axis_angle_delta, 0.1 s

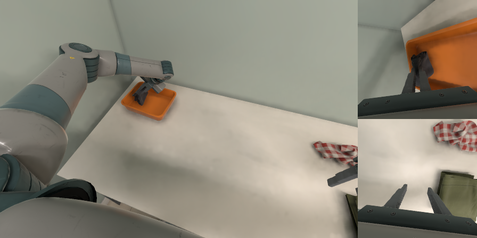R 447 -434 982, 0 0 -100, -1 -100 0, 70. L 708 467 898, 8 66 -74, -5 -74 -67, 11. Base. Head 20 52. Camera 127 25 1527, 58 21 -79, 34 -94 0

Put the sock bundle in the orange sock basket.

right position: 0.0 0.0 0.0
left position: -0.1 -1.6 -1.6; rotation: 0.95 -0.30 0.09 0.3; gripper: 0.6
base: 0.0 0.0 0.0
